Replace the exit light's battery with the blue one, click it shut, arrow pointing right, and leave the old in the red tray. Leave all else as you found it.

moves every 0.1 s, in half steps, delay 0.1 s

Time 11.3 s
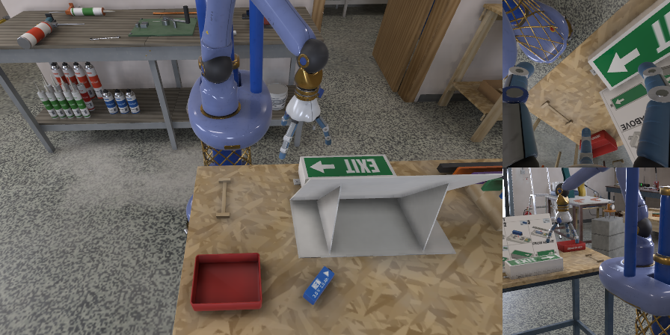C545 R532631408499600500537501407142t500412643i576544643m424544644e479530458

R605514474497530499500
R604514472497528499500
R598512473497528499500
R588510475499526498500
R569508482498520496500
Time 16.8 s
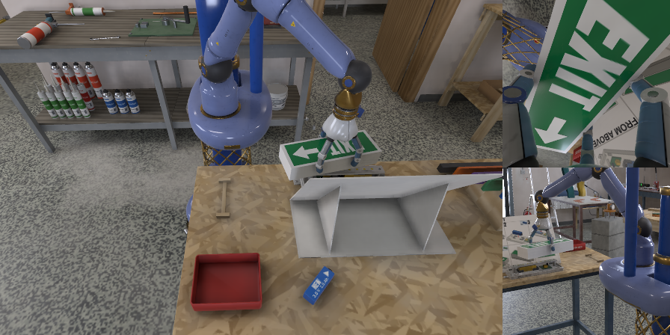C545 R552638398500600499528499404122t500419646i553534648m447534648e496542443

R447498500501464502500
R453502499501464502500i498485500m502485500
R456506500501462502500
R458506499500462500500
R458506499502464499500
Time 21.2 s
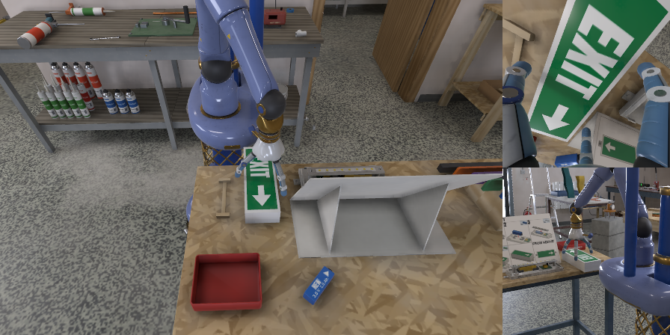C545 R507655397500600498600500503142t500410642i575544644m424544643e471536443

R500446500
R500462500
R500480500
hold
hold
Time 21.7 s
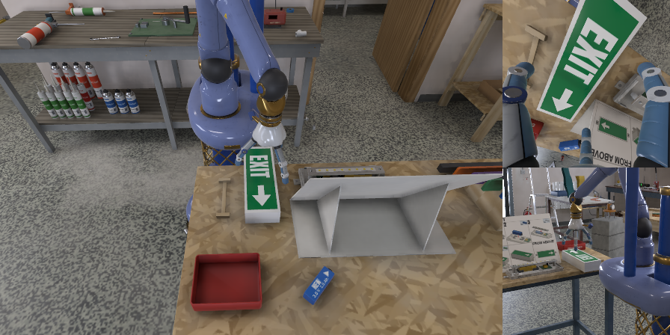C545 R507643397499600498600501503142t500412643i576544644m424544643e469532451

hold
hold
R518500501500508500500t500505503i495497503m504498503
R539502504500514500500t500510504i490494503m509495504
R562502505500522500500t500511503i489494502m510494503
R576504507500530500500t500508501i491495501m509495501
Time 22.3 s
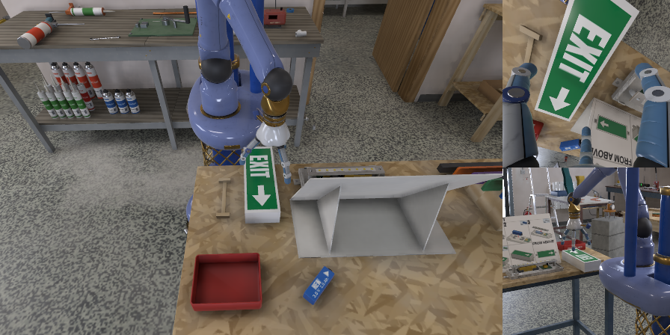C545 R511643398499600499600501498142t500417646i571541646m428542645e471532449

R579504506500534500500i491494500m510494500
R575504505500536500500t500502500i490494500m510494500
R563502504500538500500t500506500i490494500m510494500
R552500503500538500500t500510500i490494500m510494500e525512487
R546500503499538498500t500510500i490494500m510494500
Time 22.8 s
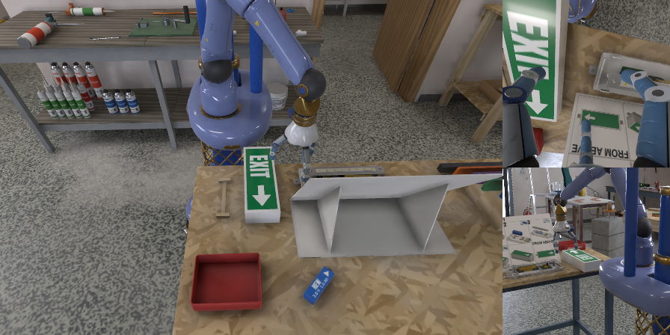C545 R530644399498600500594501467118t500427647i555532647m444532647e481537444

R543502502499538498500t500509500i490494500m510494500
R543502502499538498500t500508500i490494500m510494500
R543500502500538500500t500509500i489494500m510494500
R543500502500538500500t500509500i489494500m510494500
R545500502498538501500t500510500i495498500m509495500
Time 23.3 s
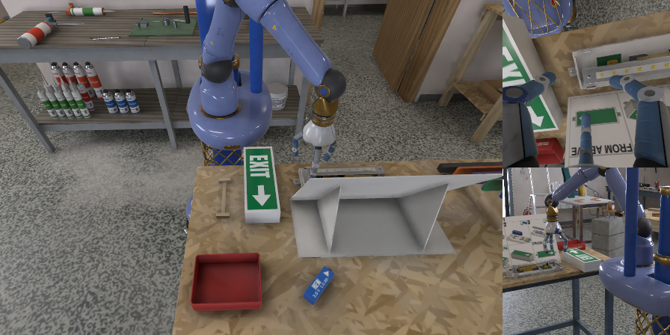C545 R542644400499600500577501436084t500443647i540523647m459523647e488540442

R545502502497538499500t500509500i495498500m505498500
R543500502499538498500t500511500i497498500m504498500
R543500502499538498500t500511500m502499500
R543500502500538500500t500503499i494496499m506496499
R544502504500538500500t500502500i499500500m501500500
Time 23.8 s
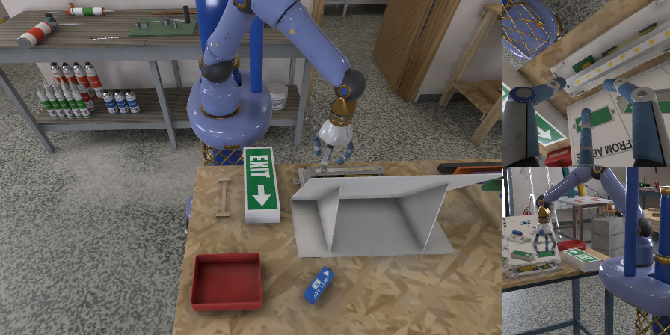C545 R554644400499600500549500413060t500459647i532518647m468519647e496544441

R543502502498538501500t500503500i501501500
R543502502497536499500m498501500
R543502502499536498500
R537508503500532500500
R529514502500524500500
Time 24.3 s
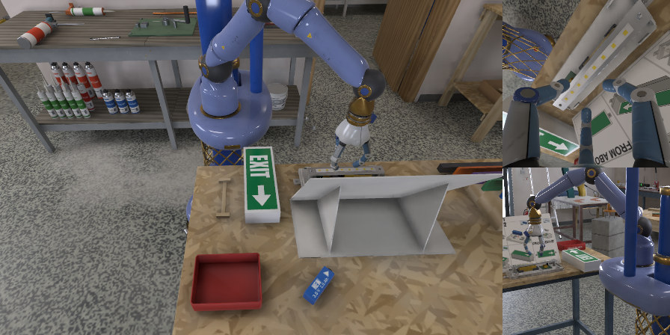C545 R566645401500600500516500401056t500463647i531518647m469518647e505549441

R518518501499516498500
R509516500499508498500
hold
R500502500
hold
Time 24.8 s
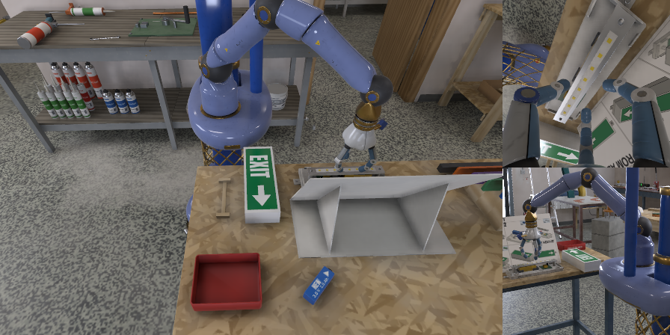C545 R571648401500600501503501400057t500464647i532518647m469518646e509552441

hold
hold
R498504501
R498512501
R497518499
R497522499
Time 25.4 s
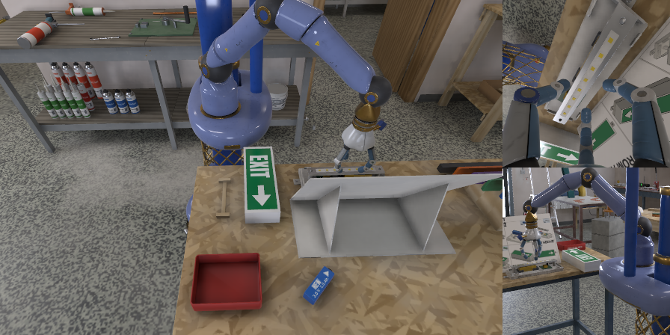C545 R570650401500600500503500400057t500464647i532518647m469518646e509552441

R498522501498502501500
R498522501
R500518500
R500514500
R498510501
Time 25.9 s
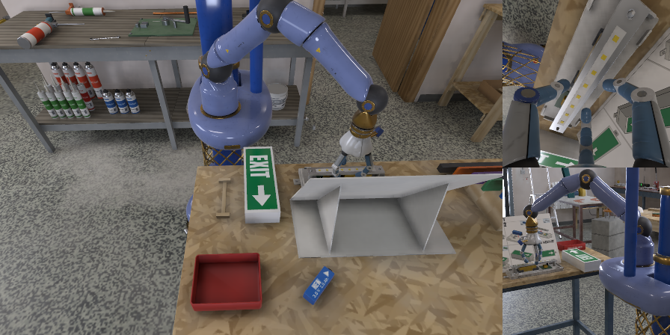C545 R570655401499600500502500400057t500464647i532518647m469518646e511554440

R498508501
hold
hold
hold
R500500500t500506500i495497500m505497500
Rt500510500i491494500m509495500
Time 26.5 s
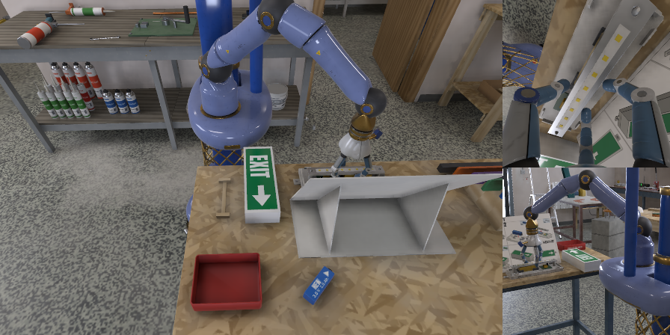C545 R570657401500600500502500400056t500464647i531518647m469518646e511555440

Rt500504499i496497499m504497499
Rt500504498i494496498m506496498
Rt500504498
Rt500507499i494497499m506496499
Rt500507499i496497499
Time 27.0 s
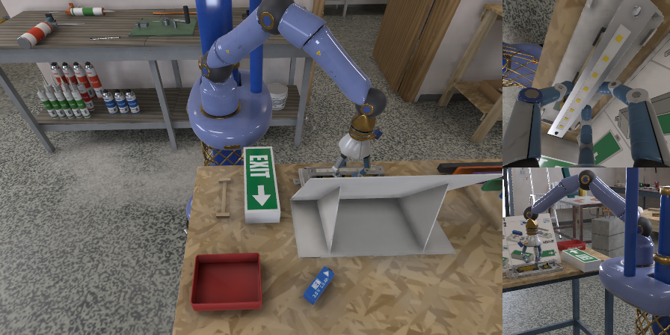C545 R570657401500600500502500400041t500469646i524514645m476515646e511555440

Rm503496499
Ri499496499
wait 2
R500496500
R500492500t500506498m501495499
R500486500
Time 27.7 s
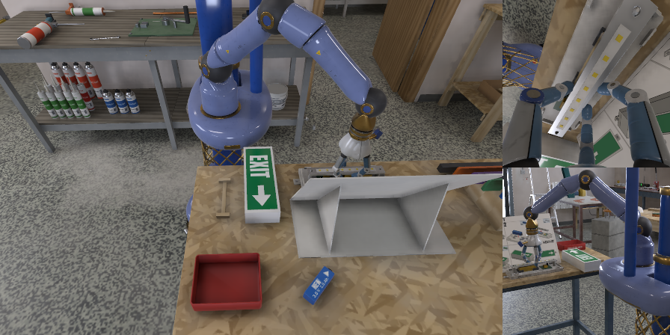C545 R570657401499600500502500400039t500470647i523514646m478514646e511555440

R500482500
R498474501500498500500
R496468500500496500500i500496500
R483468497500492500500
R466472493500486500500
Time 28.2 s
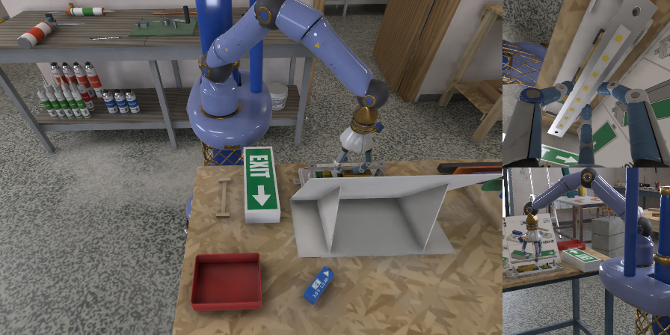C545 R569651401500600499504499400040t500470647i523514646m477514646e509552441

R448480491502476499500
R434488490502468499500
R424494486500464500500
R419496486501462502500
R417498487501462502500
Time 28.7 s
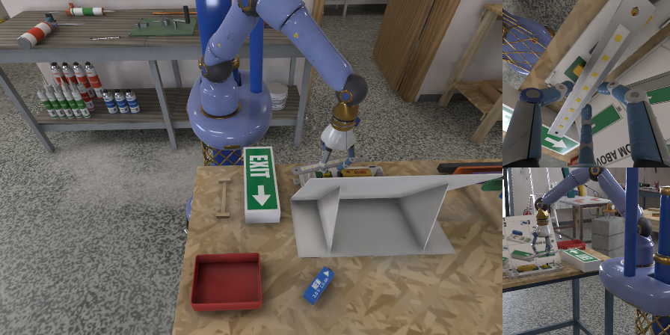C545 R553647398500600499530499405040t500470647i523513646m477514646e499545441

R419500486501462502500
R419498486501462502500
R419498486501462502500
R417498487503462501500i500496499m500495499
R418498484502460499500
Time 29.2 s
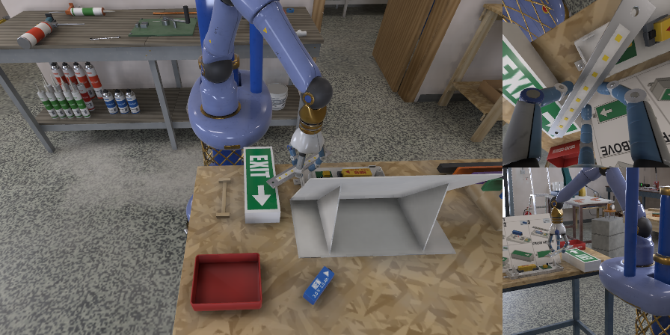C545 R531647395499600499562500421040t500470647i523513646m477514646e486539442

R418498484500460500500
R417498487501462502500
R419498486501462502500
R419500486500462500500
R419498486500462500500
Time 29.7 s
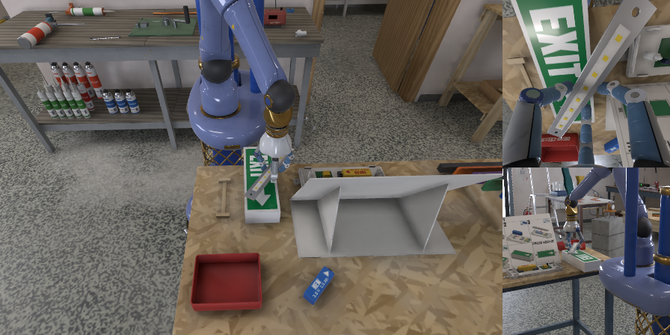C545 R509647391500600499586500449040t500469647i523513646m477513646e474535444

R417498487500462500500
R419498486500460500500
R419500486498460501500
R422502487499464503500
R427508489501466502500
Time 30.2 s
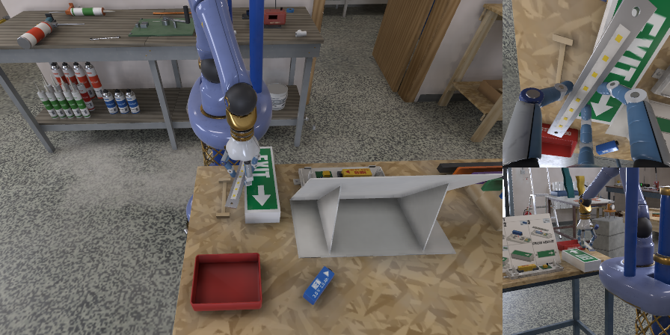C545 R487647387500600498598499482040t500469647i523513646m477513646e464533446

R443520491500472500500
R459534492500480500500
R476546496
R490554498499496503500
R498552501
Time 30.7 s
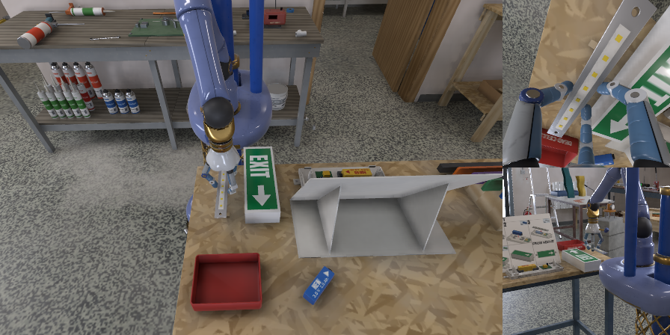C545 R475655385500600499600500501040t500469647i523513646m477513646e457536442

R501544502
R500532500
R500520500
R500510500
R500506500
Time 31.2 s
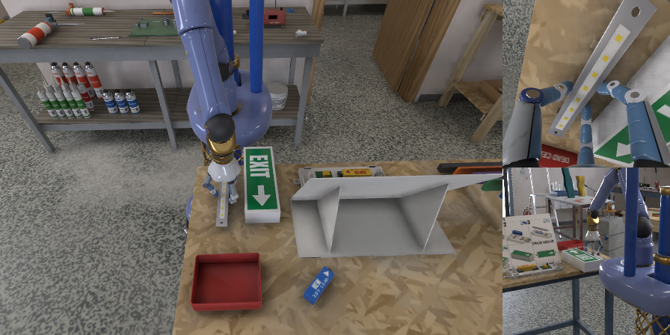C545 R475665385499600499600501502040t500469647i523513646m477513646e458540435

hold
R500500500
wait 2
Rt500505498i500497499m501497499
R500498500t500502500i500499500m500499500
Rt500499500i501500500m499500500
Rt500499500i501501500m498501500
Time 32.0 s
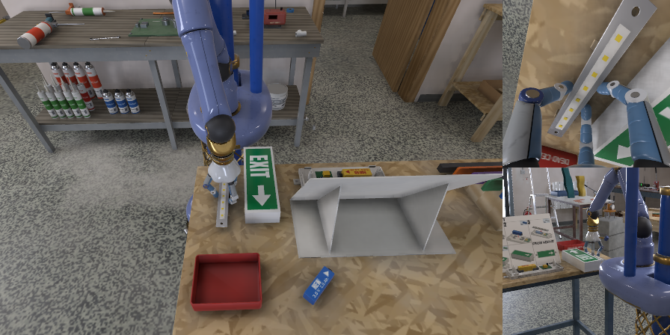C545 R475665385499600498600501501040t500469647i523513646m477514646e458541435

Rt500499500i502501500m498501500
Rt500498500i503501500m497501500
Rt500495499i506503500m494503500
Ri506503500
Rt500498500i505503501
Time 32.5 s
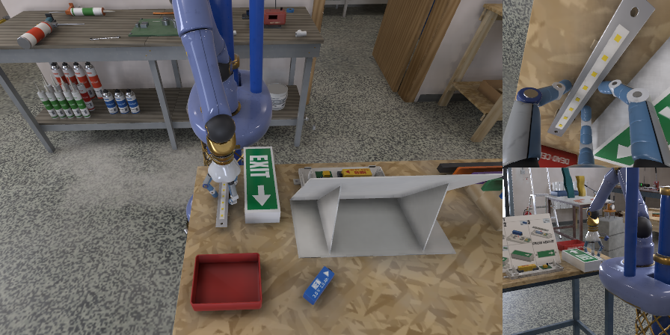C545 R475665385499600498600501501048t500465647i526515646m473515646e458541435

Rm498501501
R500498500i502501500m498502500
R500492500i502501500m498501500
R500482500
R498468501
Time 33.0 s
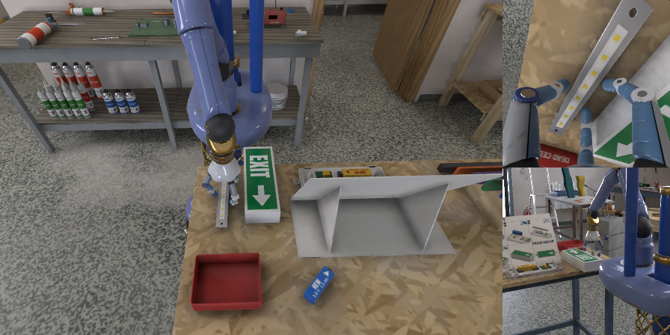C545 R475664385499600498600501501058t500463647i532518646m468518646e458540435

R500454500
R507444501501502497500
R516440501502506499500
R533450505500514500500
R552464507500522500500
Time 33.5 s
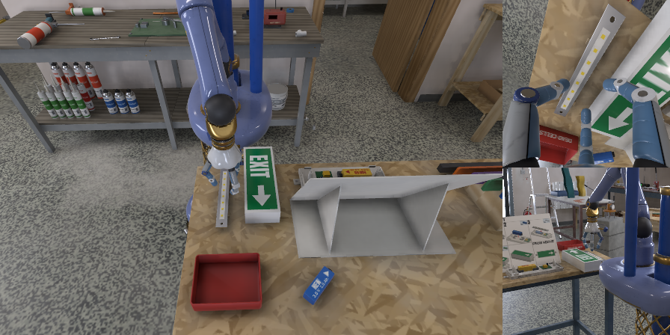C545 R477651386500600498600500498058t500463647i532519646m468518646e458535443

R567480511502530499500
R578492513502534499500
R585498512500536500500
R585498514500536500500
R585498514502536499500
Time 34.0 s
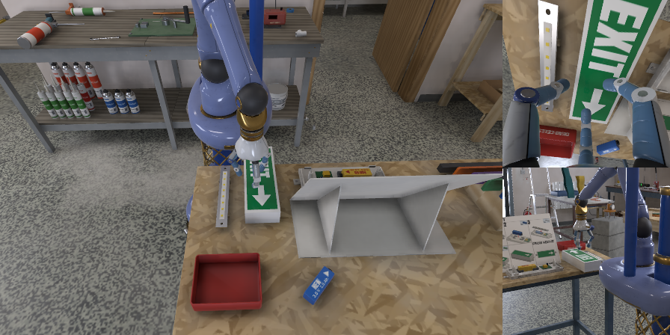C545 R497647389499600499595500469058t500463647i532519646m468518646e467534445

R585498514502536499500e532510488
R585498514500536500500e534510487
R584498515500536500500
R585498514500536500500
R585498514500536500500
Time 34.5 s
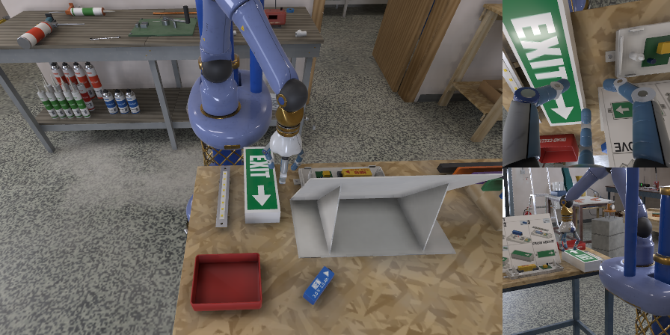C545 R520647392499600500579501439058t500463647i532519646m468518646e477536442

R585498514499536498500
R584498515499538498500
R585498514499538498500
R585498514499536498500
R585498514499536498500
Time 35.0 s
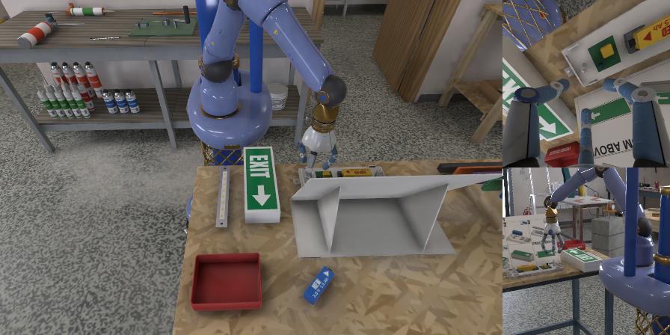C545 R543646396499600500554500416058t500463647i532519646m468518646e489541440

R585498512500536500500
R585498512500536500500
R585498514499536498500
R582500516499534498500
R576502514497532499500
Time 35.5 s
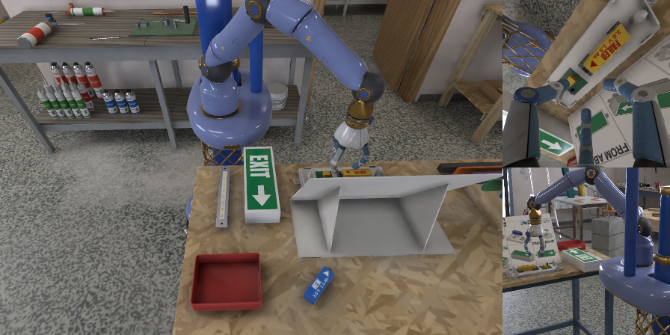C545 R566645400500600501523501403058t500463647i532519646m468518646e504549440

R564510510497528499500
R550516508499522498500
R528520505499512498500
R514518502499506498500
R504510500
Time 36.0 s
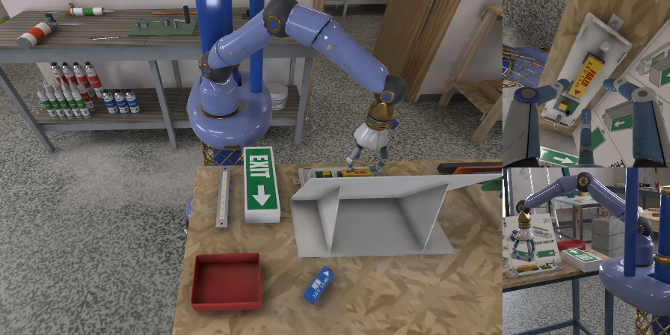C545 R580649402500600500503500400058t500463647i532519646m468518646e515557441

R500504500
hold
hold
hold
R499506498
R499514498
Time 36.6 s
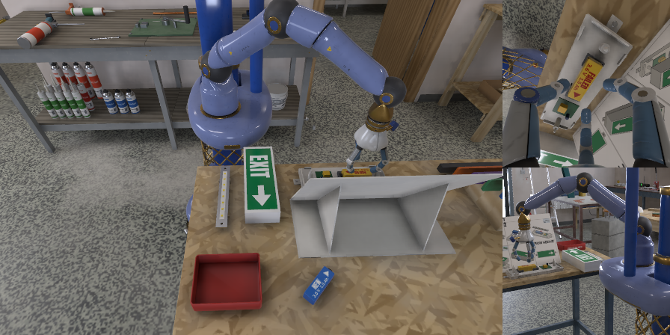C545 R580650402500600500502500400058t500463647i532519646m468518646e515557440

R499522498
R498526501
R498526501
R498524501501498502500
R500522500
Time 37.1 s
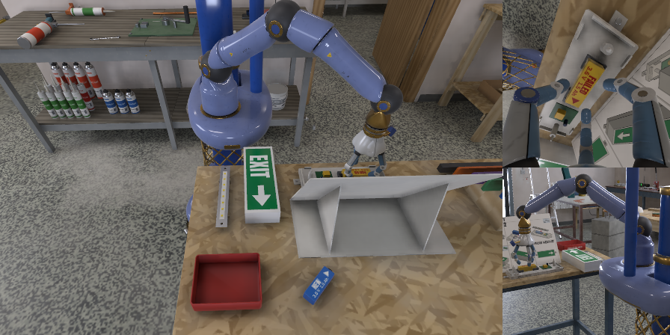C545 R580656402500600500502500400058t500463647i532519646m468518646e516560439

R500518500500500500500
R498514501
R498510501
hold
hold
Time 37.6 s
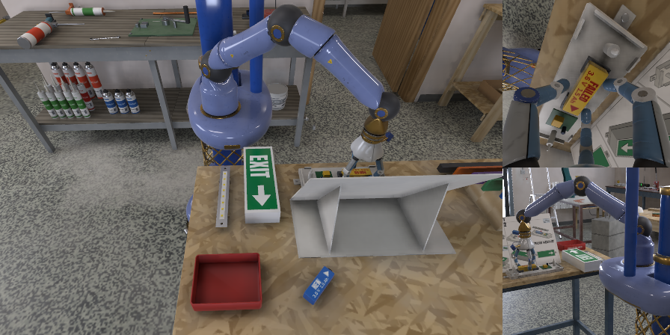C545 R580660402500600500503500400058t500463647i532519646m468518646e518562439

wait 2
Rt500503499i498499500m502499500
Rt500509499i493496500m507496500
Rt500511500i490494500m510495500
Rt500501500i498499500m501500500
R500500500t500503499i495497498m505497498
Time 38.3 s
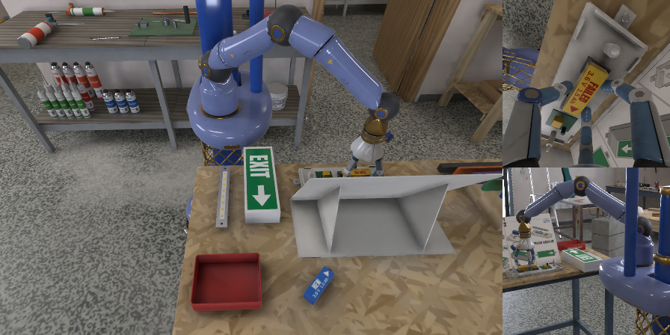C545 R580660402500600500503500400046t500471646i527516647m473516646e518562439

Rt500506498i491494497m508495497
Rt500509498i490493497m510493497
Ri493495498
Rt500508498m505493498
Ri496495498
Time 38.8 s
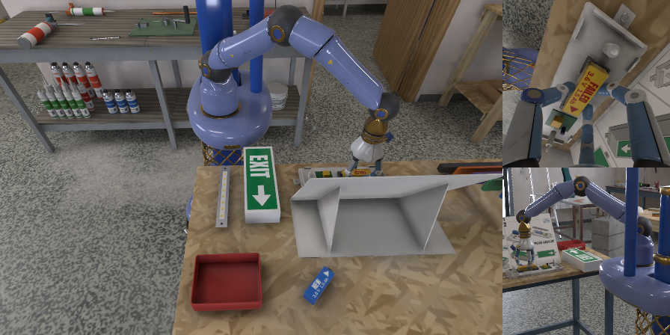C545 R580660402500600500503500400036t500472646i521514645m479515645e518562438

Rt500508497m503492498
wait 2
R500496500
R500492500i497494498m502491498
R500482500
R500474500
R500464500
R497454499
